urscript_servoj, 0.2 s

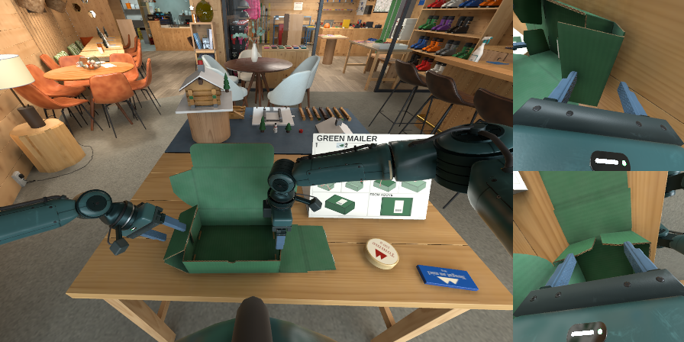R joints 91 20 -114 92 89 -66 -18, 454 -69 92, 1 -1 -100, -100 2 -1, 88. L joints 70 67 -97 101 109 -40 20, 452 240 91, 20 -57 -80, 1 82 -58, 75. Torso joints 450. Base. Head -1 39. Camera 112 -1 589, 78 -1 -63, -2 -100 0
servoj([1.5863, 0.3577, -1.9947, 1.6029, 1.5607, -1.1594, -0.3055]) # right
rq_move(50) # right
servoj([1.2288, 1.1684, -1.6847, 1.7566, 1.8969, -0.7041, 0.3575]) # left
rq_move(81) # left
set_torso([0.450])
set_base([0.000, 0.000, 0.0000])
set_head([-0.0159, 0.6804])

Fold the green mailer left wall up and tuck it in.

servoj([1.5582, 0.3535, -2.0128, 1.5917, 1.5424, -1.1357, -0.3039]) # right
rq_move(46) # right
servoj([1.2209, 1.1268, -1.7272, 1.7620, 1.8437, -0.5470, 0.4193]) # left
rq_move(90) # left
set_base([0.000, 0.000, -0.0001])
